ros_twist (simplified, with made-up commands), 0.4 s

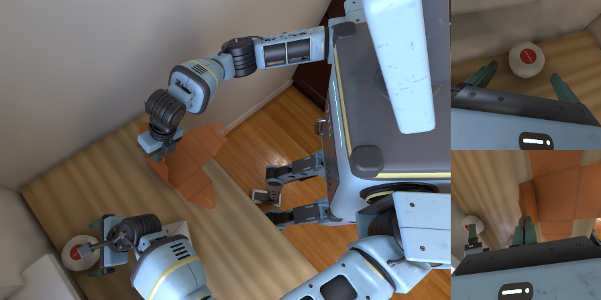R 567 52 127, 19 21 -96, -65 -70 -28, 1. L 689 310 75, 67 20 -71, 27 -96 -1, 110. Base. Camera 419 326 819, -6 -42 -90, -99 -8 11

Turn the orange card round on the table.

right_twist: {linear: {x: -0.007, y: -0.011, z: 0.066}, angular: {x: 0.10, y: -0.07, z: 0.00}}
right_gripper: {position: 0.047}
left_twist: {linear: {x: 0.053, y: 0.014, z: -0.049}, angular: {x: 0.00, y: 0.00, z: 0.00}}
left_gripper: {position: 0.110}
cmd_vel: {linear: {x: 0.000, y: 0.000}, angular: {z: 0.000}}
